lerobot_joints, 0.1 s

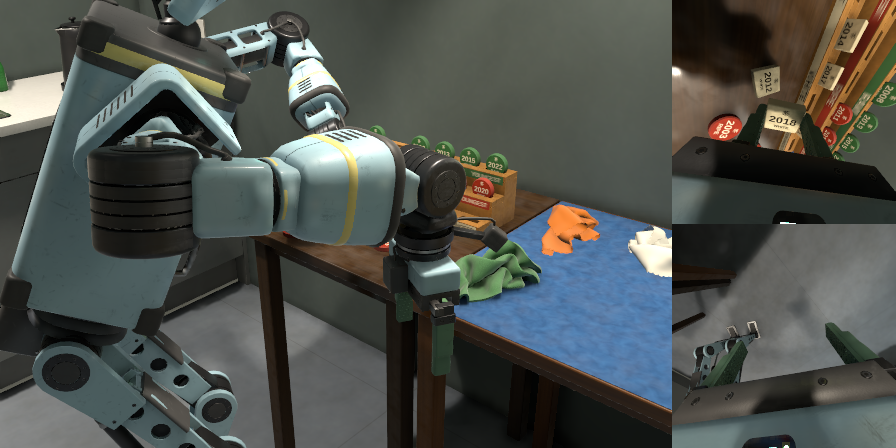R joints 62 105 -42 120 -81 80 -161, 336 -507 956, 0 0 -100, 0 -100 0, 110. L joints 126 29 -126 120 48 -81 46, 502 195 852, 54 29 -79, 65 45 61, 47. Torso joints 413. Base. Camera 63 -1168 1442, 22 88 -42, 96 -26 -4
{"right_j1.pos": 62.0, "right_j2.pos": 105.4, "right_j3.pos": -41.6, "right_j4.pos": 119.6, "right_j5.pos": -81.4, "right_j6.pos": 79.9, "right_j7.pos": -160.9, "right_grip.pos": 100, "left_j1.pos": 126.1, "left_j2.pos": 29.3, "left_j3.pos": -126.4, "left_j4.pos": 120.4, "left_j5.pos": 48.3, "left_j6.pos": -81.1, "left_j7.pos": 45.8, "left_grip.pos": 43, "t1.pos": 412.6, "forward.pos": 0.0, "left.pos": 0.0, "turn_left.pos": 0.0}

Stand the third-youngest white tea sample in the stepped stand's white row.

{"right_j1.pos": 62.1, "right_j2.pos": 105.5, "right_j3.pos": -41.5, "right_j4.pos": 119.6, "right_j5.pos": -81.3, "right_j6.pos": 80.0, "right_j7.pos": -160.9, "right_grip.pos": 100, "left_j1.pos": 125.8, "left_j2.pos": 29.5, "left_j3.pos": -127.2, "left_j4.pos": 119.2, "left_j5.pos": 44.5, "left_j6.pos": -81.5, "left_j7.pos": 30.9, "left_grip.pos": 33, "t1.pos": 412.1, "forward.pos": 0.0, "left.pos": 0.0, "turn_left.pos": 0.0}
